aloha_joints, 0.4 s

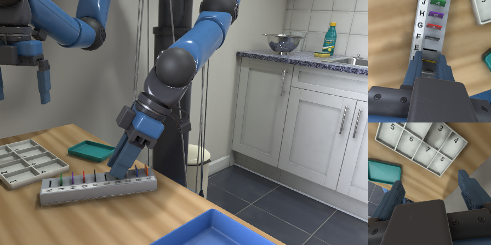R joints 13 18 97 0 -115 -13, 521 -317 142, 0 0 -100, 0 -100 0, 94. L joints -19 41 35 27 -60 -62, 651 -79 46, 16 -47 -87, -95 -32 0, 26. Torso joints 733. Camera 1199 40 332, -95 1 -32, 0 100 5
[-0.339, 0.722, 0.614, 0.472, -1.045, -1.082, 0.28, 0.226, 0.320, 1.689, 0.000, -2.009, -0.226, 1.00, 0.733]

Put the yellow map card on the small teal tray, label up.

[-0.338, 0.715, 0.644, 0.467, -1.065, -1.070, 0.19, 0.226, 0.320, 1.689, 0.000, -2.009, -0.226, 1.00, 0.733]
